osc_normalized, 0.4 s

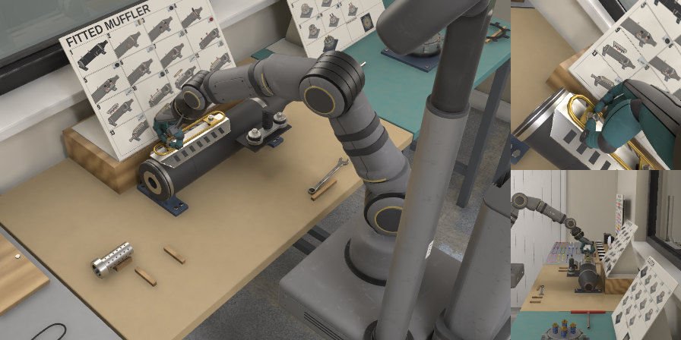R 570 105 959, 0 0 -100, 100 0 0, 8, tips 15 25 90, 15 54 91, 6 37 62. Base. Camera -306 773 1828, 51 -55 -66, -74 -68 0

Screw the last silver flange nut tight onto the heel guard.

[0.002, 0.000, -0.001, -0.003, 0.000, 0.599, 0.77, 0.000, 0.000, 0.000, 0.000, 0.000, 0.000, 0.000, 0.000, 0.000, 0.000, 0.000, 0.000]
